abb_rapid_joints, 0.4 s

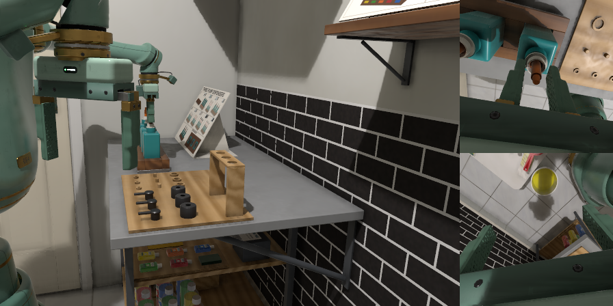R joints 57 61 -39 123 145 -149 43, 385 -314 257, -1 0 -100, -94 34 0, 110. L joints 100 95 -104 110 116 -97 -120, 341 508 183, 1 0 -100, 26 -97 1, 28. Torso joints 363. Base. Camera 536 -784 375, 6 97 -23, 100 -6 3
T_ROB_R: MoveAbsJ [57.1,61.3,-38.7,123.0,144.6,-149.1,43.4], vmax, fine, tool0;
T_ROB_R: g_MoveTo 110.0;
T_ROB_L: MoveAbsJ [100.2,95.4,-103.6,110.4,115.7,-96.9,-120.4], vmax, fine, tool0;
T_ROB_L: g_MoveTo 27.6;
Set_torso [362.9];
Set_base [0.0,0.0,0.0];

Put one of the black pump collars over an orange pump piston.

T_ROB_R: MoveAbsJ [57.1,61.3,-38.6,122.9,144.6,-149.1,43.4], vmax, fine, tool0;
T_ROB_L: MoveAbsJ [101.5,95.5,-99.0,111.5,120.9,-104.4,-113.5], vmax, fine, tool0;
